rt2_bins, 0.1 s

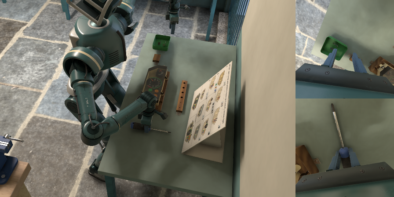R 365 -210 20, 0 0 -100, 18 -98 0, 27. L 271 448 152, 1 -1 -100, 46 -89 1, 48. Base. Camera 668 -1096 1256, -22 64 -74, 93 35 3

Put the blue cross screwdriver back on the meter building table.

0 128 128 127 128 128 128 210 128 128 128 128 128 128 144 128 128 128
